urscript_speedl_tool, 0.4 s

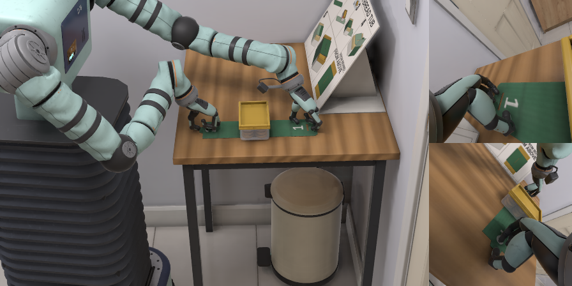R -81 1069 1563, -12 99 0, 99 12 -2, 7, tips 15 23 92, 16 49 90, 5 36 61. L 196 1069 1559, 1 100 -1, -75 1 66, 25, tips 13 -13 90, 13 -65 91, 5 -37 63. Base. Camera 1868, -3 58 82, 100 5 0

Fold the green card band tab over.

speedl(in_tool([-0.001, -0.005, -0.008, 0.36, 0.00, 0.00]), a=5) # right
rq_move(251) # right
set_thumb([-0.001, -0.006, 0.002]) # right
set_index([-0.001, 0.005, 0.002]) # right
set_middle([0.000, 0.000, -0.008]) # right
speedl(in_tool([0.000, -0.001, 0.001, 0.00, 0.00, 0.00]), a=5) # left
rq_move(170) # left
set_thumb([0.000, 0.000, 0.000]) # left
set_index([0.000, 0.000, 0.000]) # left
set_middle([0.000, 0.000, 0.000]) # left
set_base([0.000, 0.000, 0.000])
